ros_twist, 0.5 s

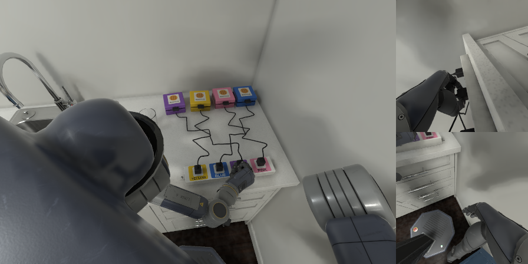R 213 -197 58, -45 29 -84, 89 10 -44, 96, tips 15 -12 123, 21 106 124, 4 106 125, -13 107 122, -28 104 102. L 429 200 47, 61 70 -38, -79 59 -17, 6, tips 8 -38 121, 14 -71 126, 6 -45 63, -10 -43 56, -22 -42 51. Base. Head 48 51. Camera 82 54 677, 42 47 -78, 74 -67 0

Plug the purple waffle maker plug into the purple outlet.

right_twist: {linear: {x: 0.001, y: 0.002, z: 0.000}, angular: {x: 0.00, y: 0.00, z: 0.00}}
right_gripper: {position: 0.096}
right_thumb: {thumb_x: 0.000, thumb_y: 0.000, thumb_z: 0.000}
right_index: {index_x: 0.000, index_y: 0.000, index_z: 0.000}
right_middle: {middle_x: 0.000, middle_y: 0.000, middle_z: 0.000}
right_ring: {ring_x: 0.000, ring_y: 0.000, ring_z: 0.000}
right_little: {little_x: 0.000, little_y: 0.000, little_z: 0.000}
left_twist: {linear: {x: 0.011, y: -0.010, z: 0.036}, angular: {x: 0.14, y: 0.22, z: -0.01}}
left_gripper: {position: 0.000}
left_thumb: {thumb_x: 0.000, thumb_y: 0.000, thumb_z: 0.000}
left_index: {index_x: 0.000, index_y: 0.000, index_z: 0.000}
left_middle: {middle_x: 0.000, middle_y: 0.000, middle_z: 0.000}
left_ring: {ring_x: 0.000, ring_y: 0.000, ring_z: 0.000}
left_little: {little_x: 0.000, little_y: 0.000, little_z: 0.000}
cmd_vel: {linear: {x: 0.000, y: 0.000}, angular: {z: 0.000}}
head: {pan: 0.00, tilt: 0.00}
